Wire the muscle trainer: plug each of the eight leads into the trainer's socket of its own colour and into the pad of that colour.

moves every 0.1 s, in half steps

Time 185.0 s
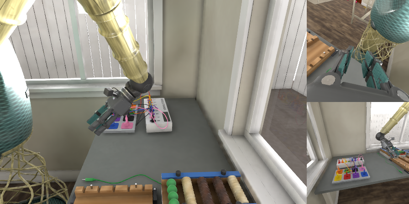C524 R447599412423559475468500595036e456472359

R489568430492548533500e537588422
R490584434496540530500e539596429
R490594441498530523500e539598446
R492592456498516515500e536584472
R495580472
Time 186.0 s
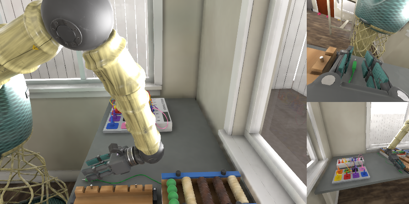C524 R445631393407536501501500600036e470503344

hold
hold
R501512502500500500489
R502524501499498498485
R502526501
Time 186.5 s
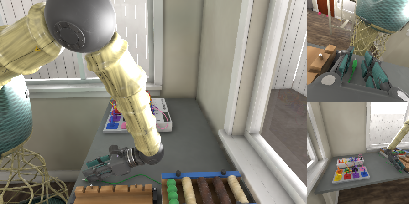C524 R445634393407537501501500600024e471505346

R501520502
R498514501
R500506500500500500500
R500502500
hold
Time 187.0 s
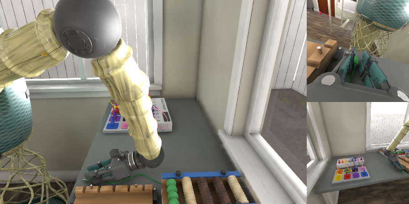C524 R445637393407537500500500600021e472508347

R498500501500500500479
hold
hold
hold
hold
hold
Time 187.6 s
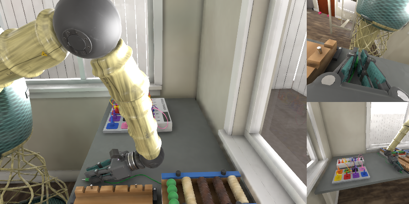C524 R445637393407537501501500600011e472508347

R499482502
R499458502e484470486
R500422500e466444476
R500394500e453424473
R499376504500498500500e444414476
